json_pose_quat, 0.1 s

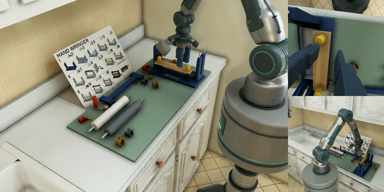R 384 -303 144, 1 0 -100, 52 86 0, 38. Base. Camera 290 936 852, 18 -78 -60, -98 -22 -2
{"arm": {"position": [0.384, -0.303, 0.144], "rotation": [0.003, 0.268, 0.964, -0.001], "gripper": 0.038}, "base": [0.000, 0.000, 0.000]}

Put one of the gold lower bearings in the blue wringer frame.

{"arm": {"position": [0.432, -0.282, 0.145], "rotation": [0.003, 0.320, 0.947, -0.001]}}
